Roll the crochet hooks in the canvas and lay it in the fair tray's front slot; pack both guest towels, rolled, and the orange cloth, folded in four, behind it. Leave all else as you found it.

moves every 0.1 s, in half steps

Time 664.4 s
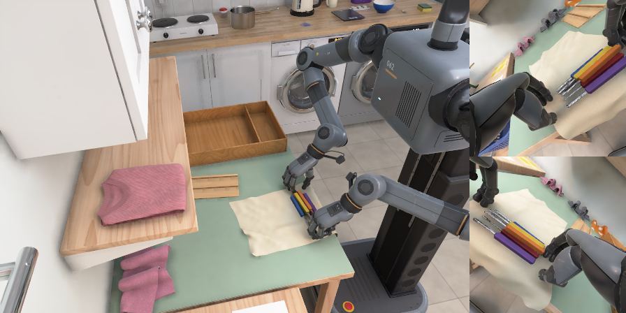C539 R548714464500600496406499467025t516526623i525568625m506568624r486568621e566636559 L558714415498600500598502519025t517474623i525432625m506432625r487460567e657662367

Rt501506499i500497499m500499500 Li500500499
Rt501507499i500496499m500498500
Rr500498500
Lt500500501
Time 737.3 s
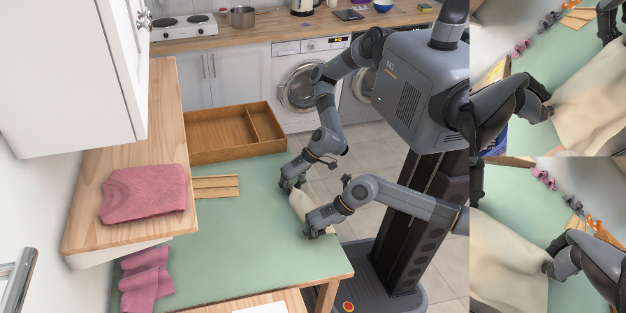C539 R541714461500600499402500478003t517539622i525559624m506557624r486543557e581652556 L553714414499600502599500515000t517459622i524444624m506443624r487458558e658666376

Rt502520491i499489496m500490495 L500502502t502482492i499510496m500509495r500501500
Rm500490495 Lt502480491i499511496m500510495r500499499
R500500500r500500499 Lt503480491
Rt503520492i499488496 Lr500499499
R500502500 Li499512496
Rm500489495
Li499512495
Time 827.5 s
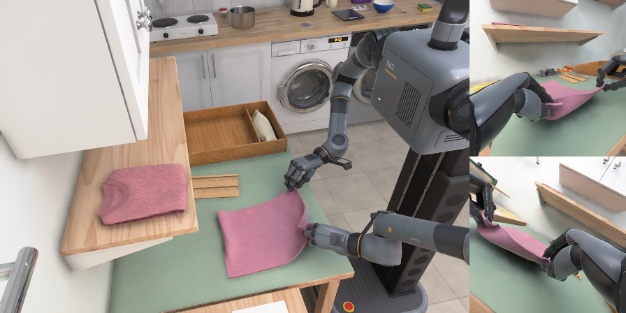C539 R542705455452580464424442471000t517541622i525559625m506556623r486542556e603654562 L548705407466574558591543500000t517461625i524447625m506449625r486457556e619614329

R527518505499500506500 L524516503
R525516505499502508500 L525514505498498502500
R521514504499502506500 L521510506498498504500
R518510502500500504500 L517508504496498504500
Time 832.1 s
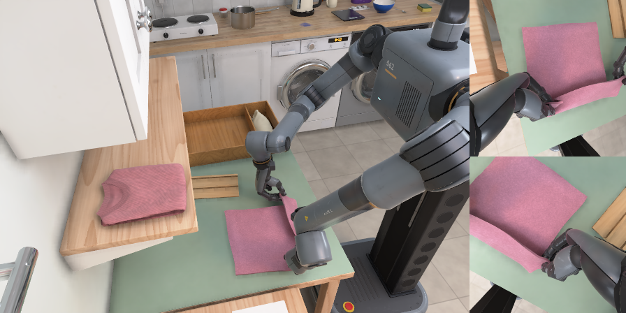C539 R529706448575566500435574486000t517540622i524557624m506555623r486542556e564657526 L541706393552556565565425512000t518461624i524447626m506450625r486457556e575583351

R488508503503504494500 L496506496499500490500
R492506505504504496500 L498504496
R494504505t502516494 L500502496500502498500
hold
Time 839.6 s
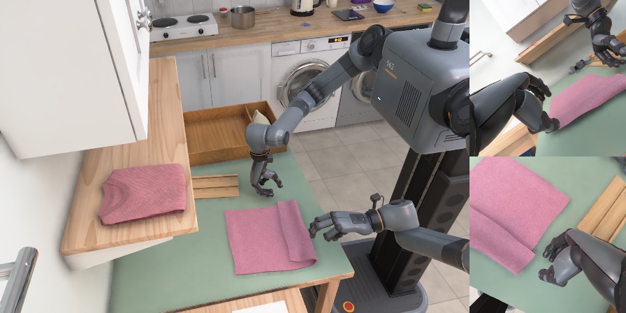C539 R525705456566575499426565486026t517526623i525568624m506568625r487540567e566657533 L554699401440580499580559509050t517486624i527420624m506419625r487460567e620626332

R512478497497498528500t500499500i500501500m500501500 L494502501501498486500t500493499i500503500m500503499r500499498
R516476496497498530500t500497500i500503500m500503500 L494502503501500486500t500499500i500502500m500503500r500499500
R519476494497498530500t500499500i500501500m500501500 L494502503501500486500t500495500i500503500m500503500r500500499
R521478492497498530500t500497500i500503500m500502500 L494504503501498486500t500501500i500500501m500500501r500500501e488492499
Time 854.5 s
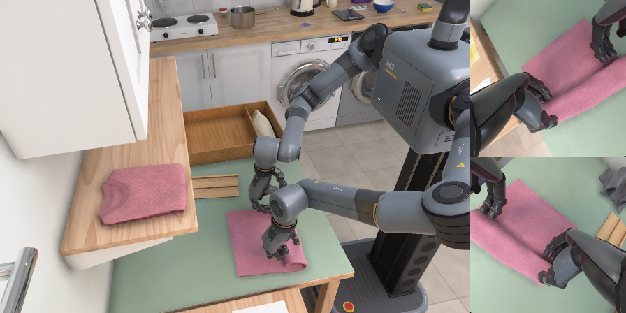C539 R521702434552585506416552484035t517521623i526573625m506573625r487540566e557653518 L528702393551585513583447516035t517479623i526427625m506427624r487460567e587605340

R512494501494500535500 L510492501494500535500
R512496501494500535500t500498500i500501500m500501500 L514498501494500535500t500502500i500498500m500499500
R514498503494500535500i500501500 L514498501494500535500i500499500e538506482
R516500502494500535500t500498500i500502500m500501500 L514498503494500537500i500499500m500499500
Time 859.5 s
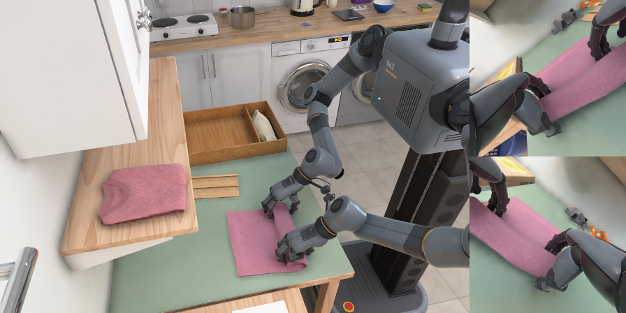C539 R529712435494600495402493483059t517510623i527586625m506586625r487540566e571661531 L534713394493600502598507517063t517494624i527414625m506415625r487460567e605619334

R504500502500500502500t500506500i500497500m500497500r500500499e494498503 L504500502498500502500i500505500m500504500
R506500499t500504500i500495500m500495500r500501500 L504498502t500496500m500505500
R504498500t500504500i500495500m500495500r500500501 L506500501t500496500i500505500
R506498501t500504500i500495500m500495500r500500501 L506500501t500496500i500505500m500505500
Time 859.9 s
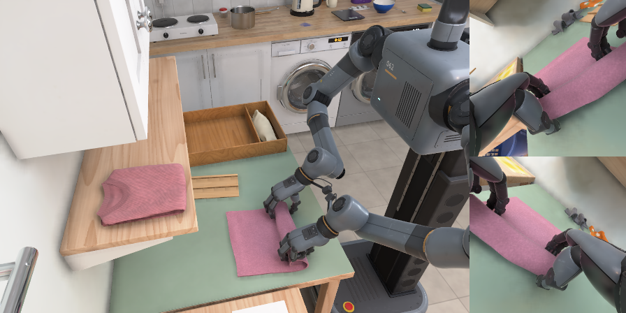C539 R529712435493600495402492483051t517514624i527581625m506581625r487541567e570660531 L535712394492600502598508517052t517489624i527419625m506420625r487459567e606619333

R506500501i500495500m500495500 L506500501500500502500t500496500
R506500501t500503500i500498500m500498500r500500499 L506498501t500496500i500505500m500505500
R506500501500500502500t501508499i500496500m500496499r500500497 L506500501t500496500
Rt501513498i499493499m500493498 L506500501t500496500
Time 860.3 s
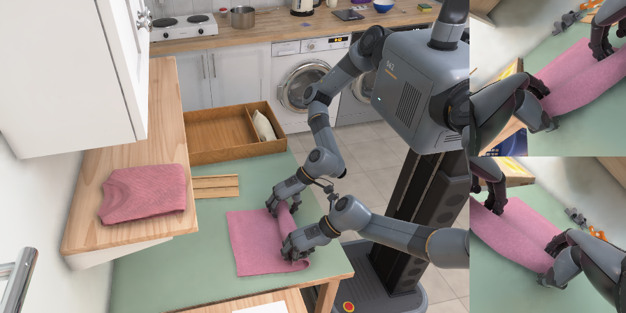C539 R531712435493600495402492483041t517519623i526577625m506577624r487540566e571661532 L536712395491600502598509517042t517484624i526425625m506425625r487459567e607620333

R502500500t501512498r500500497 Li500502500m500502500
Rt500509498i500494499m500494499r500500497 Lt500493499i500505499m500505499r500500498
Rt500503500m500497500r500500497 Lt501488498i499507499m500507498r500500497
Rt500499501i500498500m500498501r500500497 Lt500491499r500500497
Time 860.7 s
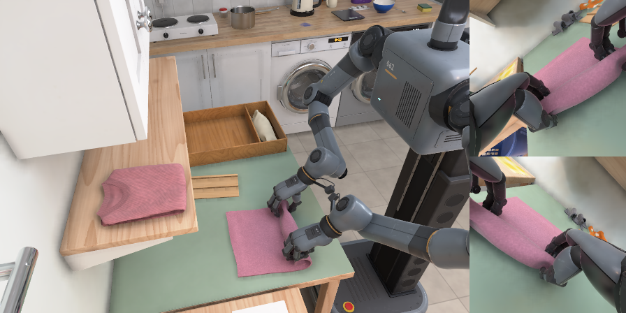C539 R531712435492600495402492483022t518530621i526570624m506569623r487540562e571661532 L537712395491600502598509517030t517477623i526430624m506430624r487459565e607620333

Rt499497501m500500501r500500497 Lt500497500m500503500r500500497
Rm500500501r500501498 Lr500500497
Rr500501500 Lt500501500r500500497
Rt500499501r500501502 Lr500499498
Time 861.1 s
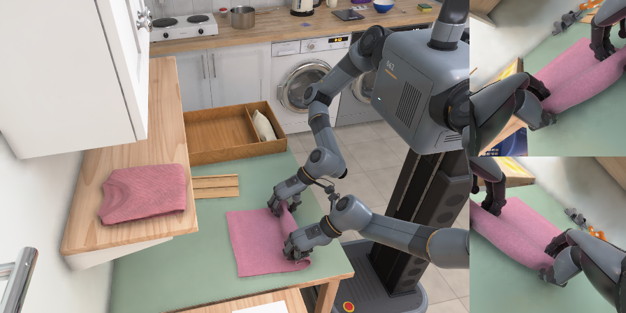C539 R531712435492600495402492483025t517527623i526569624m506569624r487541559e571661532 L537712395491600502598509517025t517474623i525432624m506432624r487459561e607620333

Rt500498501i500500501r500500503 Lt500501500m500501500r500499500
Lr500500501
Rt500498500i500501500m500501500r500499502 Lt500501500i500499500m500499500r500501502
Rt500497500i500502500m500502500r500499503 Lt500502501i500497501m500497501r500501504
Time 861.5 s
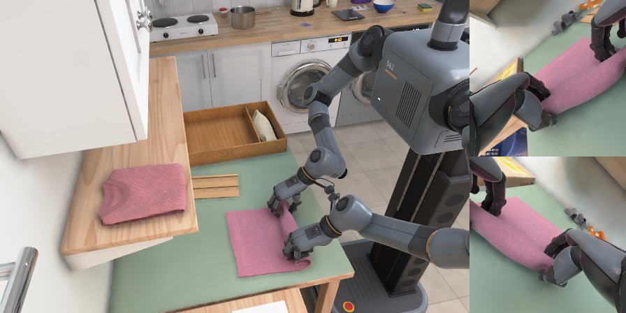C539 R531712435492600495402492483028t517525623i526570625m506570624r487541563e571661532 L537712395491600502598509517028t517476623i525432624m506432624r487459562e607620333

R502500502t500496500i500503500m500503500r500499504 Lt500503501i500495501m500495501r500501505
Rt500498500i500501500m500501500 L502500500t500501500i500497500m500497500r500500504
R502500500500500498500r500500502 Li500499500
Rt500501500i500498500m500498500 L502498502502500498500t500499500i500501500m500501500
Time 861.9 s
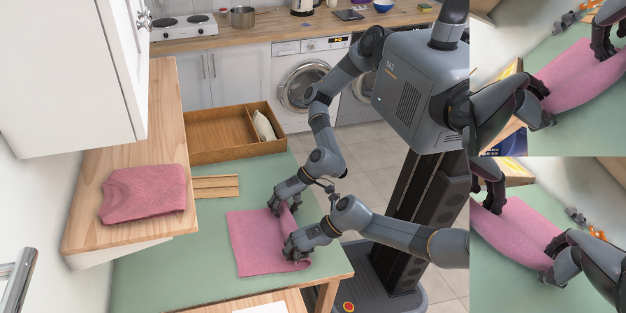C539 R531712435493600495402492483033t517522623i526572625m506571624r487540566e571661532 L537712395491600502598508517033t517478623i526428625m506428624r487460567e607620333

R500498500500498496500t500505500 L500498500502500496500t500498500
R498496500501498492500t501510498i500496499m500497499r500500497 L498498500501500492500t500494499i500502499m500503499r500500499
R494496501504500481500t501513498i500494499m500495499 L496496498502500482500t500489498i500505499m500505498r500500497
R492496499505502471500t500507498i500496499m500496499r500500497 L492496497505500471500e470468503
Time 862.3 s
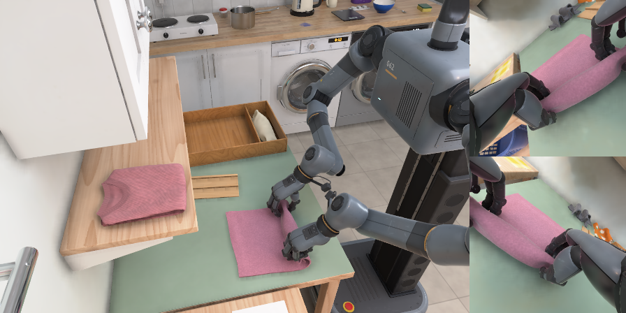C539 R531712435504600497402503483018t518533622i525567624m506567623r487540564e570660531 L537712395502600504599498517022t517470622i525432624m506432623r487460565e605618333

R490494499505500467500t500501500m500499500r500500497 L490494497506500465500t500495499r500500497
R488492499506500465500r500500497 L488492499506500465500t500499500i500501500m500501500r500500497
R486492499506500465500t500497501i500501501r500500497 L490492499504500465500t500502501m500500501r500500497
R488492497507500467500t499497501r500501499 L490492497504500465500t500503501
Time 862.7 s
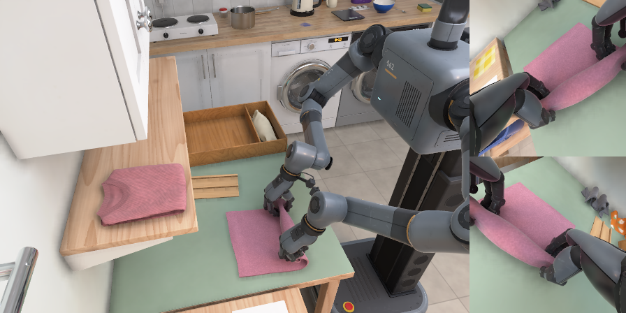C539 R529710435529596501406529483019t518531622i525567624m506567624r487540560e566658527 L535710394527596508594472516019t517469622i525433624m506433624r487460561e597610335

R488492497507500467500 L489494495506500465500r500499499
R488496497506500465500t500498501m500500501r500501502e473486473 L490496497506500465500r500499501
R488498497504500465500r500500502 L490498497506500465500t500501500r500500502
R488498497505500467500r500500503 L488498497504498465500t500501500i500499500
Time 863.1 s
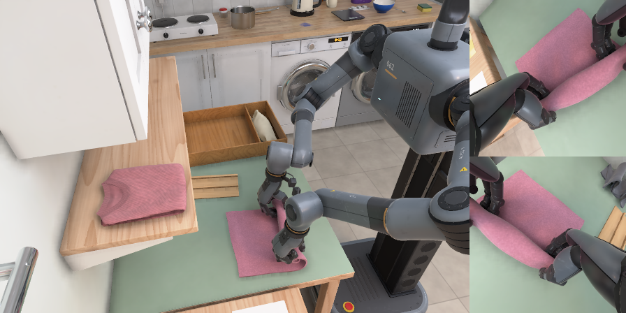C539 R528709435553585505417553485022t517529623i525567625m506567624r487541562e560656521 L534709393551585513584447515021t517471623i525433624m506433624r487459562e588606339

R488498497507498467500i500499500 L488498497504498465500i500499501r500501502e455492529
R488500497507498467500 L490500499507498467500t500501501
R488500499505500469500r500499501 L490500499505500469500r500500502
R490500499505500473500 L492500499505500473500
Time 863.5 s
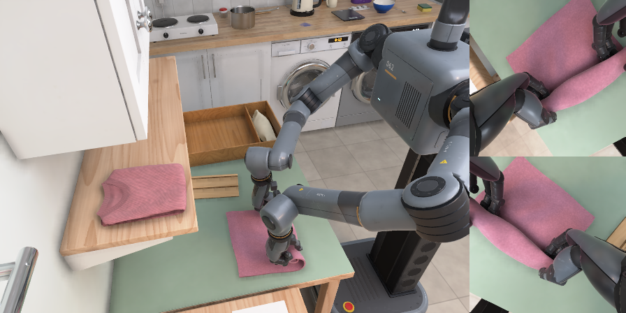C539 R526709434572569509432572487021t517529623i525566625m506567624r487541564e556653513 L532709393570570516569428513023t517472624i525432625m506433624r487460564e580607345

R492500499504498479500 L494500499504498477500i500501500
R494500499502498484500r500500501 L496502498502498482500t500499500
R496500498503500488500 L496500498503500488500
R498502498501500492500 L498500500503500492500i500501500m500501501
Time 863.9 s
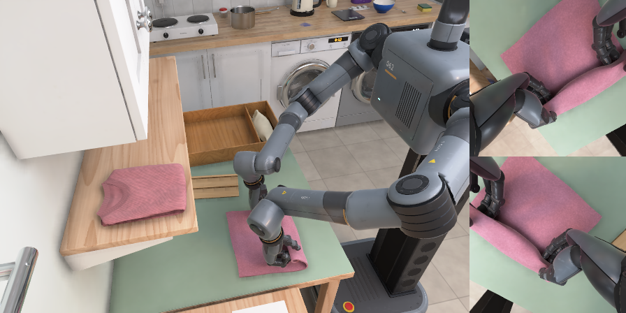C539 R524708434579560511441580488021t517529623i525566625m506567624r487540565e554650506 L531708393578560519559420511022t517471624i525433625m506434624r487459565e575610349

hold
R500500500500500498500t500497500i500502500m500502500r500500502 L500500500500500498500r500500501
Rt500495500i500504500m500505500 Lt500499500i500501500m500501500
Rm500505500r500500501 L500500500
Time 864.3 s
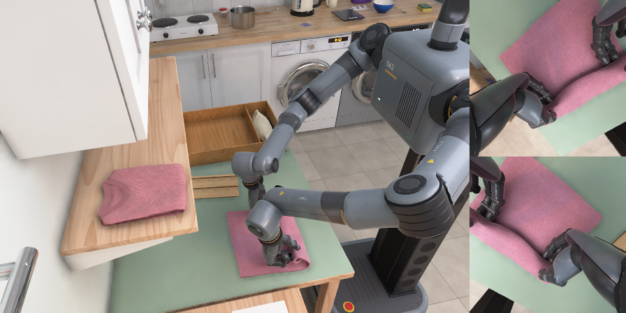C539 R524708434580559511443581488026t517525624i526569625m506567624r487540567e553650505 L531708393579559519558419511020t517471624i525434625m506435625r487459565e575610350

Rm500505501 Li500501500
Rm500505501 Lt500499500i500501500m500501500
R500500500m500505501
R498498500500500502500m500505501 L498498500500500502500i500501500
R494498499498500504500t500499500i500501500m500506501 L494496499498500504500
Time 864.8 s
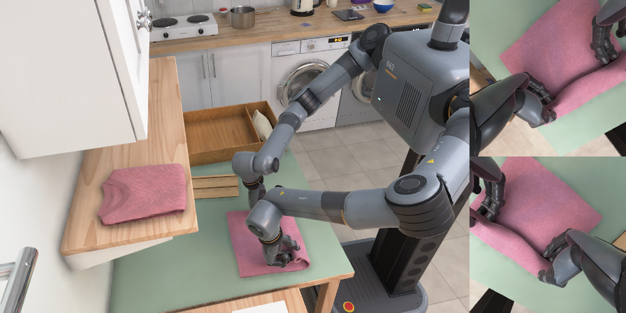C539 R524708434580559511442581488029t517524623i526570625m506570624r487540567e553650506 L531708393578559519558420511018t517470624i525435625m506436625r487459566e575610350

R492496499499500506500 L492494499499500506500t500502500i500499500m500498500
R492492499499500506500t500498500i500502500m500506501 L492492499499500506500t500503500i500498500r500500501
R490490499499500508500 L492490499499500508500t500508500i501493500m500493500
R490488499499500512500t500497500i500502500m500504500 L492488499497500512500t500503500i500498500m500498500
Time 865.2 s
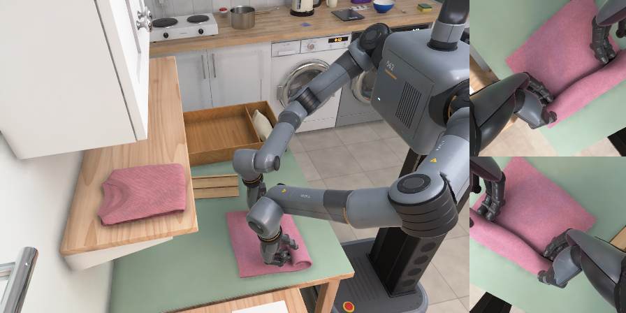C539 R522707434577563511438577488035t517522623i526572625m506576625r487540567e553650507 L529707393575564518562423512024t517473624i525432625m506433625r487459566e576609349

R494486499497500514500m500499500 L494486497495500515500t500506500i501494500m500494500
R498484498498500518500t500497500i500503500m500499499 L498484498496500517500t500502500i500498500m500498500
R504482500497500524500 L504480500494500523500t500506500i501495500m500495500
R508478501495500529500t500497500i500503500m500501500 L508478501493500529500t500502500i500499500m500498500
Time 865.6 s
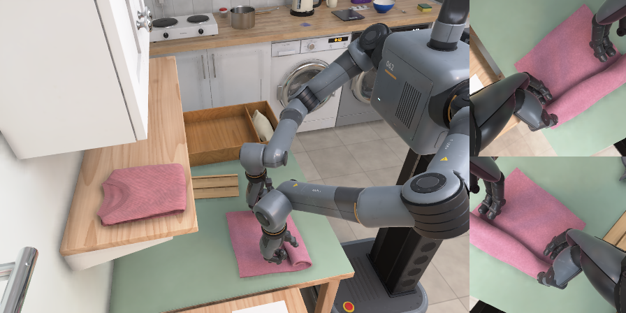C539 R521704433566574509427567486039t517519623i526575625m506576624r487540567e554651511 L528704392566574515573433514034t517478624i526428625m506428625r487459566e580604345

R512476503495500531500 L514478503493500531500t500505500i500496500m500495500
R515476505495498533500t500496500i500503500m500503500 L516478502493502531500t500502500i500498500m500498500
R519480504495498531500 L518480502493502531500t500505500i500495500m500496500
R519484504495500531500t500497500i500503500m500503500 L519482504495500531500t500502500i500498500m500498500
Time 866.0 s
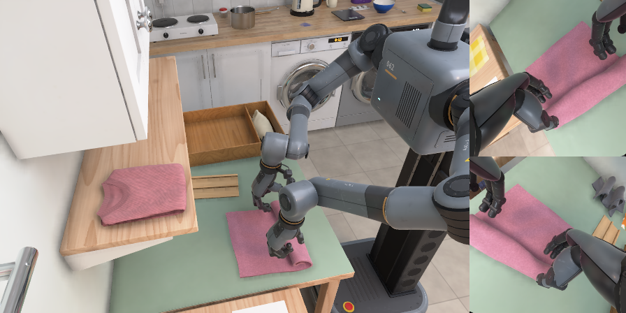C539 R523699434547588506413547483045t517516623i526578625m506578624r487540567e557653520 L530699393546588510587453517042t517483624i526424625m506424625r487459566e589600338

R519488504495500531500t500498500 L519488504495500531500t500504500i500496500m500496500
R521492504495500531500t500497500i500503500m500503500 L521492504493500531500i500498500m500498500e536500482
R521496504495500531500t500497500i500503500 L523496504493500531500t500504500i500496500m500496500
R523500506495500531500t500497500i500503500m500503500 L521498504493500531500i500498500m500498500
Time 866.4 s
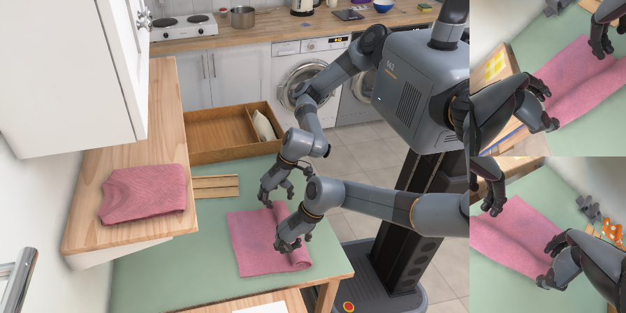C539 R527697435524597503405524482052t517513623i527581625m506581625r487540567e560655526 L534697393524597506595475518050t517486624i527420625m506420625r487459566e598600334

R525500505495500531500t500497500i500503500e513504525 L523500504493500531500t500504500i500496500m500496500
R527502505495500529500t500497500i500503500m500503500 L524502503493500531500
R527504505497500528500t500497500i500503500m500503500 L526504503493500531500t500504500i500496500m500496500
R529506505497500530500t500497500m500503500 L527506505493500531500
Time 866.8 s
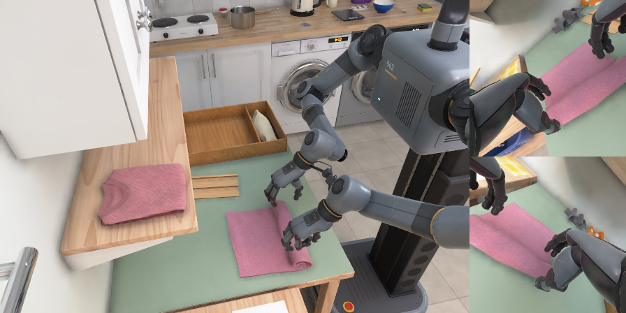C539 R532698436501600499402501482058t517509623i527584625m506585625r487540567e564656531 L539698394501600501598499519058t517490624i527416625m506416625r487459566e605606331

R531506507495500531500t500497500i500503500m500503500 L529506505493500529500t500503500i500497500m500497500
R531508505495500529500t500497500i500503500m500503500 L531508505493500529500t500504500i500497500m500497500
R529510505495500527500t500497500i500503500 L529510505495502527500i500497500m500497500
R525510505496500523500t500497500i500502500m500502500 L523510504496502523500t500503500i500497500m500497500
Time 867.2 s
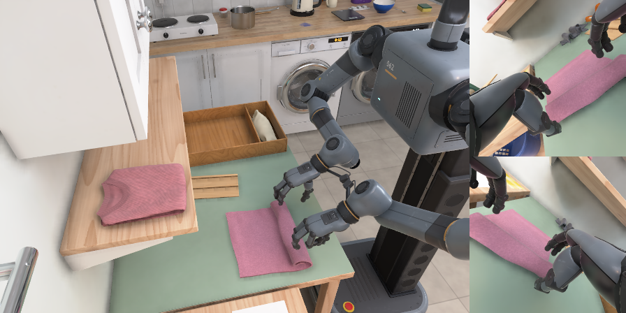C539 R538699437479598496404479482065t517506624i527588625m506588625r487540567e569658534 L545699395480598496596521519066t517494624i527412625m506412625r487459566e611612331

R521510506498500518500 L518510502496500519500
R517508504497500514500t500498500i500502500m500502500 L516510502495500515500e502518502
R512506503497498510500 L514508503497500512500e496514504
R508506501499500508500i500501500 L508504503499500508500e500510502
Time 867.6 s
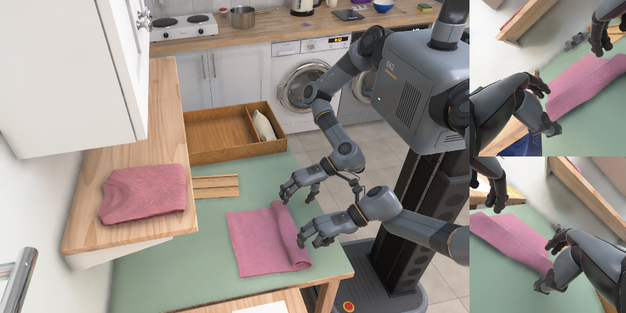C539 R541701438468594493407467482069t516504624i527590625m506590625r487540567e571660535 L548701396468594494593533518069t517496624i527411625m506410625r487459566e612616331

R504504502500500504500
hold
R500500500 L500500500
hold
Lt501500500i500498499
